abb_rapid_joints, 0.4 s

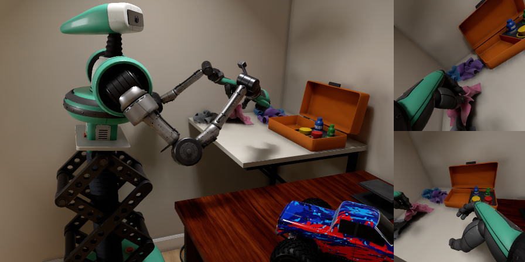R joints 42 23 -7 104 53 -82 41, 580 -132 181, 2 71 -71, 100 -3 0, 57, tips 15 11 125, 24 83 125, 6 83 126, -10 40 66, -22 39 60. L joints 50 18 -21 96 12 -83 24, 653 186 134, 23 2 -97, -97 -6 -23, 0, tips 15 -39 126, 22 -53 127, 4 -49 126, -13 -47 122, -27 -49 109. Torso joints 244. Base. Camera -102 -1298 498, 33 89 -31, 94 -35 1
T_ROB_R: MoveAbsJ [42.0,22.9,-6.6,104.1,53.5,-81.9,40.6], vmax, fine, tool0;
T_ROB_R: g_MoveTo 57.2;
T_ROB_R: Set_thumb [14.8,10.7,124.5];
T_ROB_R: Set_index [23.9,82.8,125.5];
T_ROB_R: Set_middle [6.1,83.0,125.7];
T_ROB_R: Set_ring [-10.2,40.3,66.1];
T_ROB_R: Set_little [-21.6,38.7,59.6];
T_ROB_L: MoveAbsJ [50.3,18.5,-21.0,95.5,11.9,-83.4,24.4], vmax, fine, tool0;
T_ROB_L: g_MoveTo 0.0;
T_ROB_L: Set_thumb [15.5,-38.8,125.5];
T_ROB_L: Set_index [21.7,-53.2,126.5];
T_ROB_L: Set_middle [3.7,-49.1,125.5];
T_ROB_L: Set_ring [-12.7,-47.2,121.6];
T_ROB_L: Set_little [-27.1,-49.1,109.4];
Set_torso [243.5];
Set_base [0.0,0.0,0.0];

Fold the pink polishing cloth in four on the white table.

T_ROB_R: g_MoveTo 57.6;
T_ROB_R: Set_thumb [14.7,10.8,124.6];
T_ROB_R: Set_index [23.9,83.3,125.5];
T_ROB_R: Set_middle [6.1,83.2,125.7];
T_ROB_R: Set_ring [-10.2,40.3,66.2];
T_ROB_R: Set_little [-21.4,38.7,59.6];
T_ROB_L: MoveAbsJ [51.7,17.3,-22.2,100.3,9.4,-82.7,25.5], vmax, fine, tool0;
T_ROB_L: g_MoveTo 0.3;
T_ROB_L: Set_thumb [16.5,-57.5,118.7];
T_ROB_L: Set_index [20.2,-41.3,122.5];
T_ROB_L: Set_middle [4.3,-45.2,123.8];
T_ROB_L: Set_ring [-12.6,-47.7,121.6];
T_ROB_L: Set_little [-27.5,-49.8,109.4];
Set_base [-0.1,0.0,0.0];
